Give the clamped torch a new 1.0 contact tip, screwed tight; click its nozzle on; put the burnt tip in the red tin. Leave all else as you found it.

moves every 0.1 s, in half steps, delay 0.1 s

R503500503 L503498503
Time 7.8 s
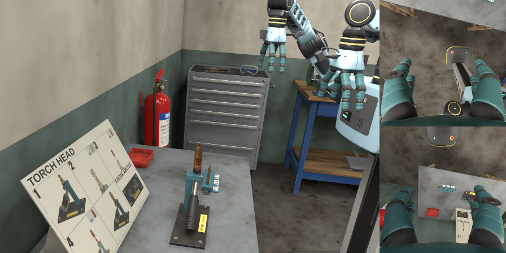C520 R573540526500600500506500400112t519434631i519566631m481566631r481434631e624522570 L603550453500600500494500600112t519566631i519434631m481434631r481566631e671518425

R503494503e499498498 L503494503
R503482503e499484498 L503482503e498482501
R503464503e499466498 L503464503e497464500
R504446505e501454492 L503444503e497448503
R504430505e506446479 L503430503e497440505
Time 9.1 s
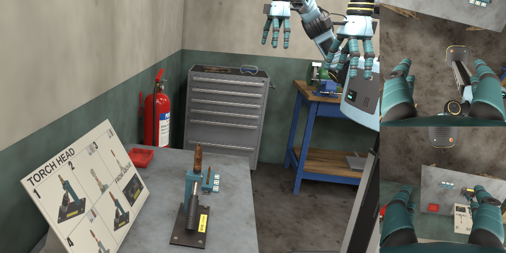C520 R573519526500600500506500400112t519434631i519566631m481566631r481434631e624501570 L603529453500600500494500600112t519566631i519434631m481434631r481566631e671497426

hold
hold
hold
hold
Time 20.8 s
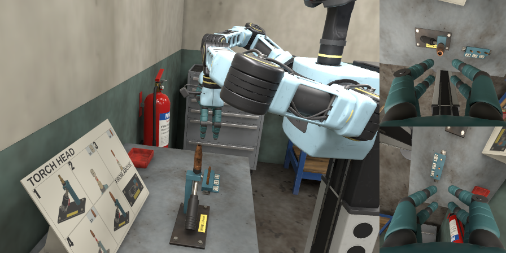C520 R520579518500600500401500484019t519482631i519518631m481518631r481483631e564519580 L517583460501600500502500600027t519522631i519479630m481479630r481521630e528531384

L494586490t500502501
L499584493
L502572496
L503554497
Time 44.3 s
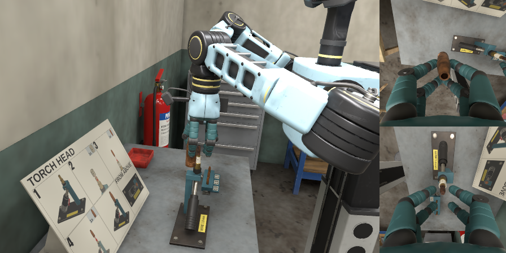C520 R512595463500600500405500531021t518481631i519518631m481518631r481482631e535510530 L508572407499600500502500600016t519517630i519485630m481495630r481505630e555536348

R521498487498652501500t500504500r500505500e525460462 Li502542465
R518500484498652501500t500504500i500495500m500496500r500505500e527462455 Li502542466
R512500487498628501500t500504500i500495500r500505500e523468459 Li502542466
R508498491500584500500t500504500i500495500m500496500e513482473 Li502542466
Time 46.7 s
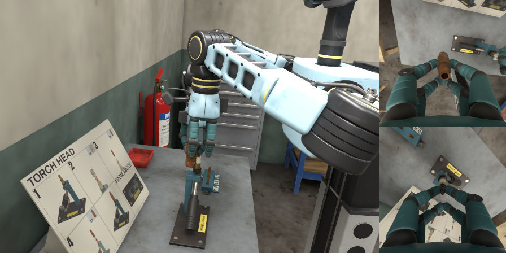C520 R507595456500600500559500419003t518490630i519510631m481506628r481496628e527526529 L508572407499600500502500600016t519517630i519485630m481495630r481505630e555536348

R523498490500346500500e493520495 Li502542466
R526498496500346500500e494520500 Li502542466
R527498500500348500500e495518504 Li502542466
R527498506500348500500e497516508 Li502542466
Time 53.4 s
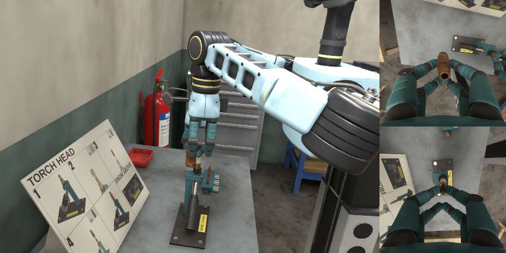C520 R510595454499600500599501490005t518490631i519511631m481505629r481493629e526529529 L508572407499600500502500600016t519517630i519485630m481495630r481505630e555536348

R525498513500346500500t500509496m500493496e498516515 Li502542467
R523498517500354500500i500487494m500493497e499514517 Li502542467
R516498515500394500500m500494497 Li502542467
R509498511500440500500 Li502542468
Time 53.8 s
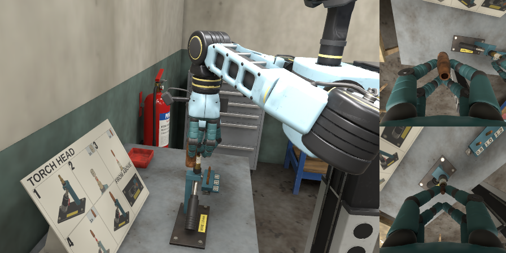C520 R514595455500600500574500567005t518490631i519511631m481505629r481493629e526532531 L508572407499600500502500600016t519517630i519485630m481495630r481505630e555536348

Li502542468
Ri500486494m500492496 Li502542468
R503498503500498500500 Li502542468
Li502542468
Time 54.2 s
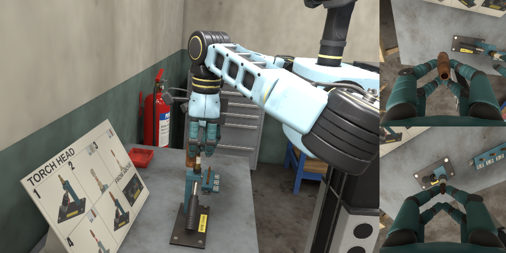C520 R515595456500600500554500584005t518490631i519511631m481505629r481493629e526532532 L508572407499600500502500600016t519517630i519485630m481495630r481505630e555536348

Li502542468
Li502542468
R503498503500498500500t500505498i500493497m500496498r500504498 Li502542468
R503496503500496500500t500501500i500501500m500501500r500501500 Li502542468
R500496500500522500500t500498500i500502500m500502500r500498500 Li502542468
R495498494500570500500t500496500i500504500m500504500r500496500 Li502542468
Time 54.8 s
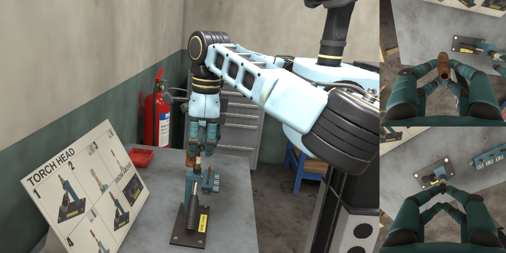C520 R515594456500600500553500585007t518489632i519512631m481506629r481492629e526532532 L508572407499600500502500600016t519517630i519485630m481495630r481505630e555536348

R489498491500616500500t500491500i500508500m500509501r500491501e500488482 Li503542468
R484500490500642500500t500492499i500507500m500510501e501484480 Li503542468
R479498492498650501500t500495500i500504500m500509502r500493502e502482485 Li503542468
R479498497498652501500m500506501r500495501e502484487 Li503542468
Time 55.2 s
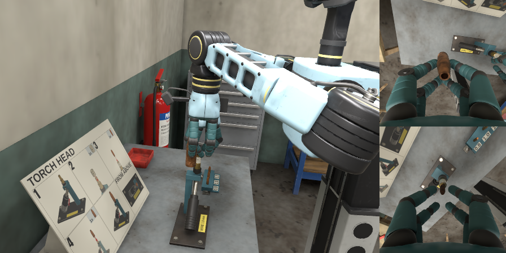C520 R513594455500600500591500541022t518481631i519519631m481514630r481485630e526531530 L508572407499600500502500600016t519517630i519485630m481495630r481505630e555536348

R477498504498654501500e502486490 Li503542468
R478500508500654500500t500501500e503486495 Li503542468
R479500513500654500500e504484499 Li503542468
R483498517500652500500e505484503 Li503542468
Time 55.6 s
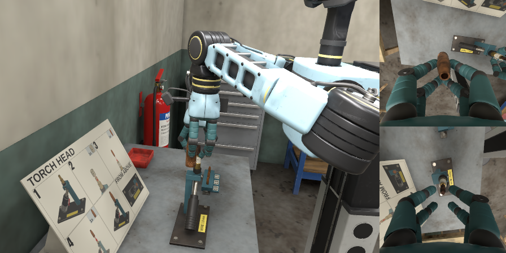C520 R509594455500600500591500459022t518481631i519519631m481518631r481481631e526528529 L508572407499600500502500600016t519517630i519485630m481495630r481505630e555536348

R486498520500652500500e507482508 Li503542468
R491498524500652500500e508480512 Li503542468
R495500525500654500500e508478512 Li503542468
R500498527500654500500e510474515 Li503542468
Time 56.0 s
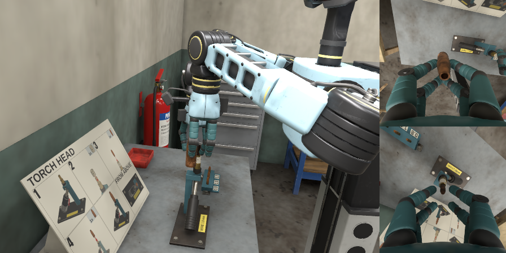C520 R506594457500600500531500405022t518481631i519519631m481519631r481481631e527525530 L508572407499600500502500600016t519517630i519485630m481495630r481505630e555536348

R505500527500652500500e512474514 Li503542468
R511498525500652500500e513472512 Li503542468
R514498522500652500500e515470511 Li503542468
R520498520500654500500e515468508 Li503542468
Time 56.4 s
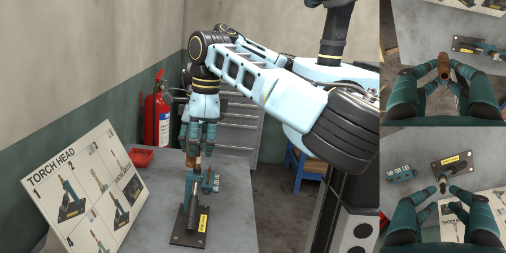C520 R507594461500600500442500419022t518481631i519519631m481519631r481481631e530520532 L508572407499600500502500600016t519517630i519485630m481495630r481505630e555536348

R523498517500654500500e517464501 Li503542468
R526500512500654500500e519462497 Li503542468
R527500506500652500500e518462490 Li503542468
R525500502500652500500e520462483 Li503542468
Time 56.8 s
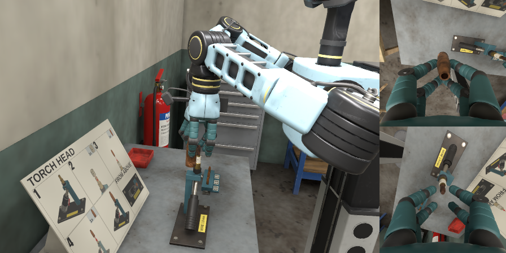C520 R510595463500600500402500479022t518481631i519519631m481519631r481481631e532515533 L508572407499600500502500600016t519517630i519485630m481495630r481505630e555536348

R526498496500652500500t500506500i500495500m500495500r500505500e520460477 Li503542468
R525498492500654500500e522460470 Li503542468
R524498487500654500500t500506500i500495500m500495500r500505500e524460463 Li503542468
R518500484500654500500t500506500i500495500m500495500r500505500e524462458 Li503542468
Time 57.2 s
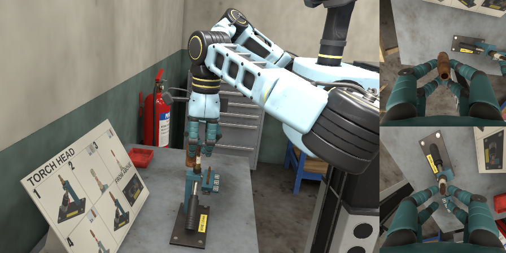C520 R514594462500600500419500559013t518486631i519516631m481515631r481485631e535509530 L508572407499600500502500600016t519517630i519485630m481495630r481505630e555536348

R514498485500628500500i500495500m500495500r500505500 Li503542468
R508498491500584500500t500503499i500495499m500496499r500504499 Li503542468
R501498502500516500500t500509495i500486493m500487494r500514494 Li503542468
R498500513500444500500t500515492i500477488m500479489r500521489 Li503542468
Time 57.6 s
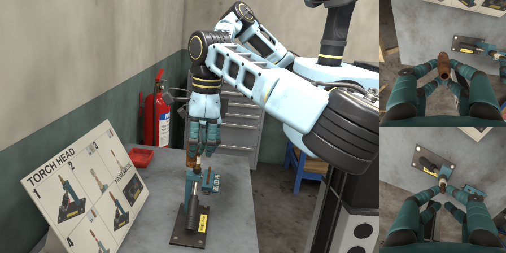C520 R516594460500600500471500596007t518489632i519512632m481510631r481490631e539503524 L509572407499600500502500600016t519517630i519485630m481495630r481505630e555536348

R493500519498390501500t500513493i500480489m500483491r500517491e481530533 Li503542468
R489498520498362501500t500514493i500479489m500484491r500516491e478536538 Li503542468
R485498519498352501500t500515492i500477487m500483490r500517490e478538535 Li503542468
R481498514500348500500t500517491i500476486m500481488r500519488e475544530 Li503542468
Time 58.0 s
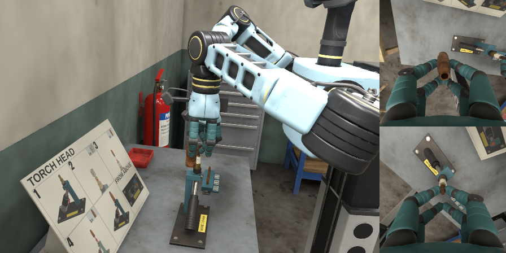C520 R514595463500600500419500559004t518490630i519510630m481505628r481495628e536508529 L508572407499600500502500600016t519517630i519485630m481495630r481505630e554536348

R478496511501348502500i500475485e476544524 Li503542468
R477496504500346500500i500474485m500480487r500520487e476544518 Li503542468
R476498500500348500500t501518491i500473484m500479487r500521487e478542511 Li503542468
R478498496500348500500t501518490r500521486e480542504 Li503542468
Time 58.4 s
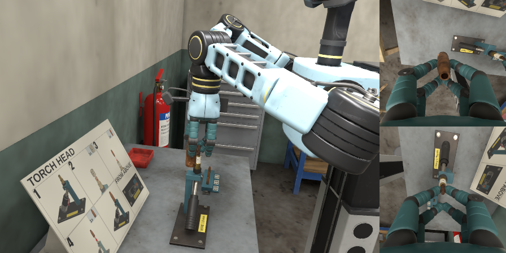C520 R510595463500600500402500479004t518490630i519510630m481505628r481495628e532515532 L508572407499600500502500600016t519517630i519485630m481495630r481505630e555536348

R481498490498348501500m500479486e482540500 Li503542468
R484496485500346500500e483538493 Lt500471484i503542468
R489498481500346500500e485534492 Li503542468
R492498478500346500500t499519490i500472483m500478486r500522486e485532486 Li503542468
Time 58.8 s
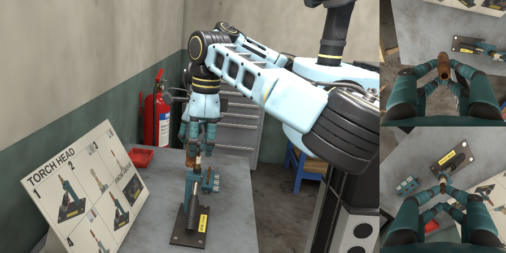C520 R507595462500600500441500419003t519491630i519510630m481505628r481495628e530519533 L508572407499600500502500600016t519517630i519485630m481495630r481505630e555536348

R499496477500348500500i500472482r500522485e487530485 Li503542468
R503496476500348500500m500478485e488528484 Li503542468
R509496476500348500500e490526485 Li503542468
R514496480500346500500e491524487 Li503542468
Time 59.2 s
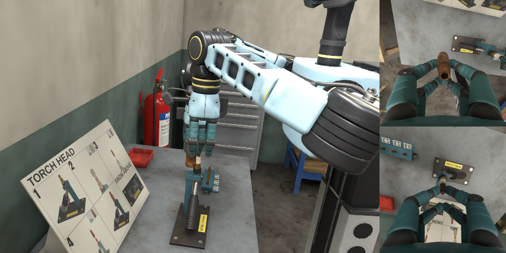C520 R506595457500600501531501405003t518491630i519510630m481505628r481495628e527525530 L508572407499600500502500600016t519517630i519485630m481495630r481505630e555536348

R518498481500346500500e492522491 Li503542468
R522498486500346500500e493520492 Li503542468
R523496490500348500500e495518497 Li503542468
R526496496500348500500e496518501 Li503542468
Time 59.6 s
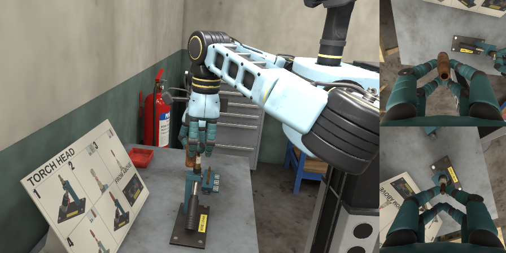C520 R509595454499600500592501460003t518491630i519510630m481505628r481495628e526528528 L508572407499600500502500600016t519517630i519485630m481495630r481505630e555536348

R527498500502348499500e495520504 Li503542468
R528498505502348499500e497518508 Li503542468
R525498510502346499500e498516513 Li503542468
R524494516500346500500e499512517 Li503542468
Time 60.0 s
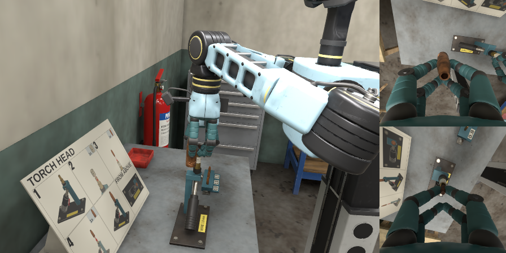C520 R512594454500600500595500531003t518491630i519510630m481505628r481495628e526530529 L509572407499600500502500600016t519517630i519485630m481495630r481505630e555536348

R519492515500372500500e500510518 Li503542468
R513494512500416500500e501504513 Li503542468
Re500504503 Li503542468
Ri500471481m500477485 Li503542468
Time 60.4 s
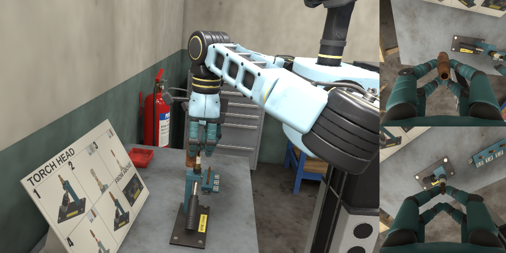C520 R515593456500600500555500583003t518491630i519510630m481505628r481495628e526532532 L508572407499600500502500600016t519517630i519485630m481495630r481505630e555536348

Li503542468
Li503542468
Li503542468
Li503542468
R503496503 Li503541468
R501476504 Li503541468
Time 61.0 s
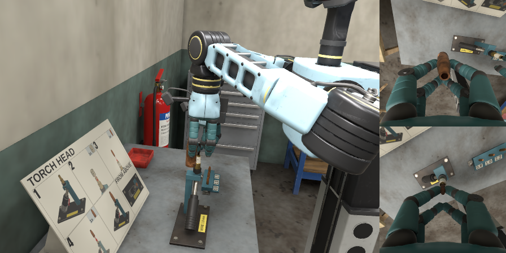C520 R515593456500600500554500584003t518491630i519510630m481505628r481495628e526532532 L508572407499600500502500600016t519517630i519485630m481495630r481505630e555536348

R501454510500504500500 Li503542468
R497448540500520503500 Li503542468
R495458576499540508500 Li503542468
R488480614501564513500e531480600 Li503541468
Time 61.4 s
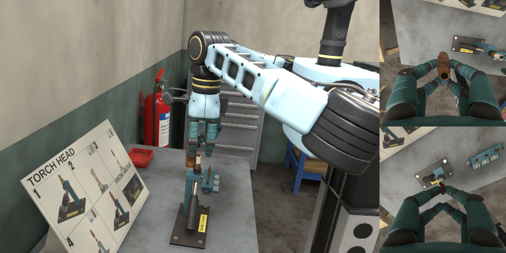C520 R514587459499600500558500581003t518491630i519510630m481505628r481495628e526530533 L508572407499600500502500600016t519517630i519485630m481495630r481505630e555536348

R482498641499580517500e546486622 Li503541468
R468514652497590518500e555496627 Li503541468
R453524653495594518500e559510619 Li503542468
R431536646493594517500e554522599 Li503541468
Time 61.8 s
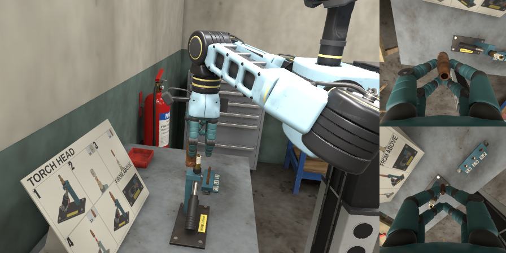C520 R510587480490599501586508550003t518491630i519510630m481505628r481495628e532528551 L508572407499600500502500600016t519517630i519485630m481495630r481505630e555536348

R413546637492594518500e548528580 Li503541468
R395556626490594519500 Li503541468
R386562618487594522500 Li503541468
R377564615486594523500 Li503541468
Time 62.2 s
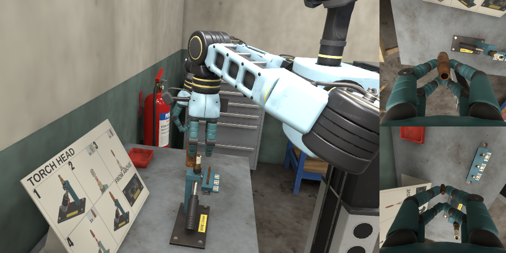C520 R493595503481598502598519495003t518491630i519510630m481505628r481495628e541533568 L508572407499600500502500600016t519517630i519485630m481495630r481505630e555536348

R376564613483594523500 Li503541468
R375564615481592524500 Li503541468
R375564615477592525500e498534504 Li503541468
R377564618476592527500e493538498 Li503541468
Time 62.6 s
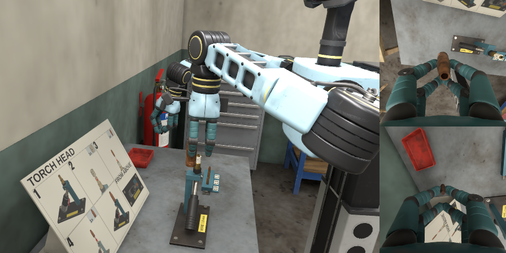C520 R475604518473596504584526452003t518491630i519510630m481505628r481495628e542538570 L508572407499600500502500600016t519517630i519485630m481495630r481505630e555536348

R378564619473590526500e486540491 Li503541468
R383564618473588526500e481544485 Li503541468
R389564613473584526500 Li503541468
R405568598476570524500 Li503541468
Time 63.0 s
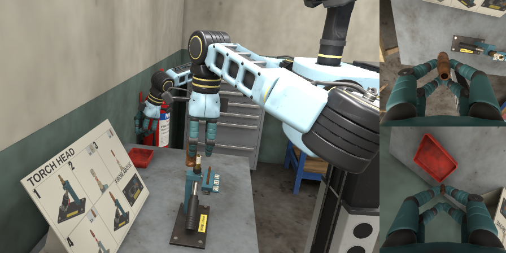C520 R453616538463593506542523412003t518491630i519510630m481505628r481495628e540546568 L508572407499600500502500600016t519517630i519485630m481495630r481505630e555536348

R424570580480554520500 Li503541468
R449566555488534513500 Li503541468
R472558532 Li503541468
R489538515 Li503541468
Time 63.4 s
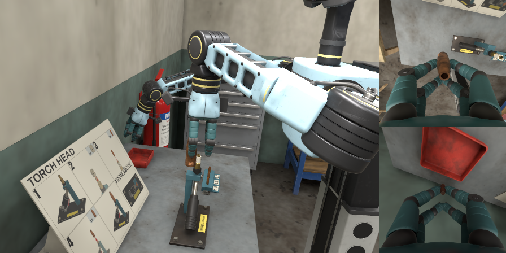C520 R443625548458590507519516403003t518491630i519510630m481505628r481495628e537552564 L508572407499600500502500600016t519517630i519485630m481495630r481505630e555536348

Li503541468
Li503541469
Li503541469
Li503541469
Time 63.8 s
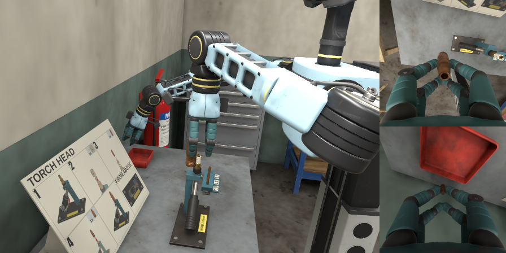C520 R442629549457590508517516403003t518491630i519510630m481505628r481495628e536555562 L508572407499600500502500600016t519517630i519485630m481495630r481505630e555536348

R502500499 Li503541469
Li503541469
Li503541469
R511502501498502494500 Li503541469
R527508498495502486500 Li503541469
R544520499493504474500 Li503541469
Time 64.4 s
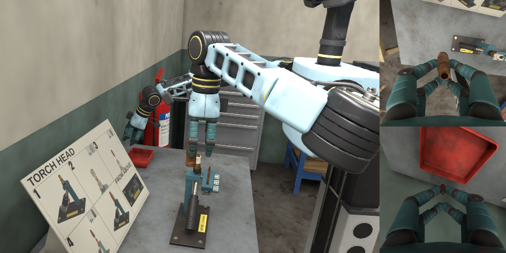C520 R443630549459591507517515403003t518491630i519510630m481505628r481495628e536555562 L508572407499600500502500600016t519517630i519485630m481495630r481505630e555536348

R556536497492506467500 Li503541469
R551550498494506468500 Li503541469
R536562498494504478500 Li503541469
R520562499t500509496i500484492m500488494r500512494 Li503541469
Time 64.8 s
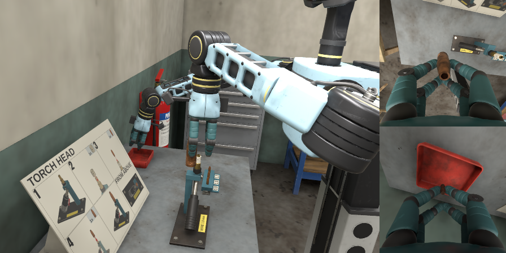C520 R450637548474596505516509402003t518491630i519510630m481505628r481495628e536558561 L508572407499600500502500600016t519517630i519485630m481495630r481505630e555536348

R510554499t500499500i500499500m500499500r500499500 Li503541469
R506538500t500498500i500502500m500502500r500498500 Li503541469
Rt500496500i500504500m500504500r500496500 Li503541469
Rt500494500i500507500m500508501r500493501 Li503541469
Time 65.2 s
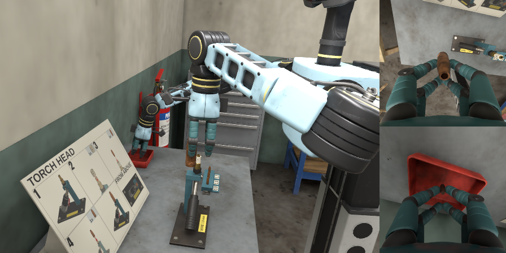C520 R451644548476597504516508402008t518488630i519512631m481507629r481492629e535561558 L508572407499600500502500600016t519517630i519485630m481495630r481505630e555536348

Rt500493500i500507500m500509501r500491501 Li503541469
Rt500495501m500509502r500492502 Li503541469
Ri500502501r500494502 Li503541469
Rm500504501r500496501 Li503541469
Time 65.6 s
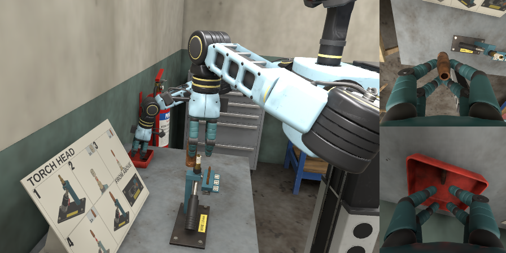C520 R451644548476597504516508402022t518481631i519519631m481516630r481484630e535562558 L508572407499600500502500600016t519517630i519485630m481495630r481505630e555536348

Li503541469
R503498497 Li503541469
Li503541469
Li503541469
Li503541469
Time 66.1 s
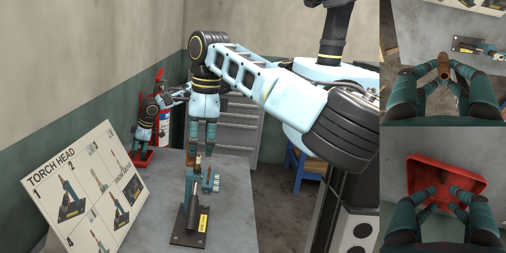C520 R451644548476597504516508402022t518481631i519519632m481518631r481481631e535562558 L508572407499600500502500600016t519517630i519485630m481495630r481505630e555536348

Li503541469
Li503541469
Li503541469
R503494500 Li503541469
R503472500500498500500e495482504 Li503541469
R503446497502490499500 Li503541469
R512414489509462495500 Li503541469
R528396478515430490500 Li503541469
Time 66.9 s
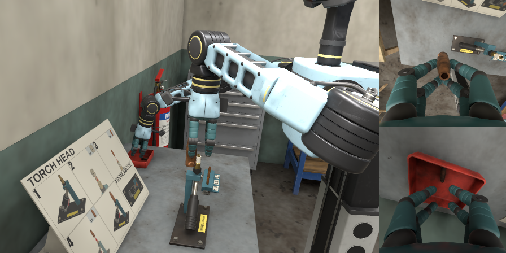C520 R451641548476597504518508402022t518481631i519519632m481518631r481481631e535560559 L508572407499600500502500600016t519517630i519485630m481495630r481505630e555536348

R568410454519402486500 Li503541469
R612436431522382483500e541452560 Li503541469
R648468414521372482500e551464562 Li503541469
R666486408520368480500t500501500i500498499e550472554 Li503541469
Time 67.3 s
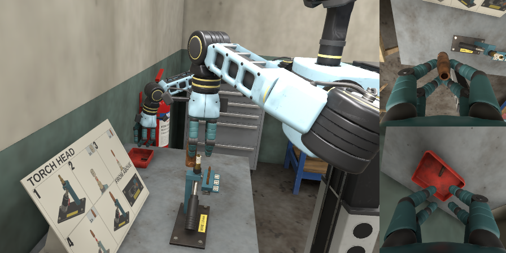C520 R462627541480598503565516426022t518481631i519519632m481518631r481481631e542550570 L508572407499600500502500600016t519517630i519485630m481495630r481505630e555536348

R675496408517366480500i500499499r500501500e544480544 Li503541469
R678498411514366480500m500500501 Li503541469
R680498414511366480500 Li503541469
R678498419510366481500 Li503541469
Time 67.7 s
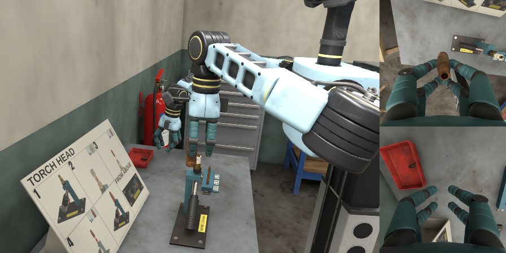C520 R489626527487599502599513489020t518482631i519518631m481519631r481482631e549547577 L508572407499600500502500600016t519517630i519485630m481495630r481505630e555536348

R677498423507366481500m500499500 Li503541470
R671500428504370483500e511496509 Li503541470
R652512439502388485500 Li503541470
R622528452501410489500 Li503541469
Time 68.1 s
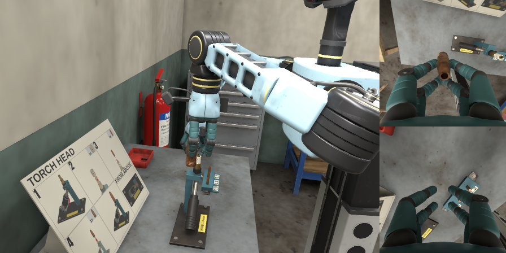C520 R513626516494600501586504550020t518482631i519518631m481518631r481482631e552547579 L508572407499600500502500600016t519517630i519485630m481495630r481505630e555536348

R583544467499442490500 Li503541470
R550550481 Li503541470
R523538490 Li503541470
Li503541470
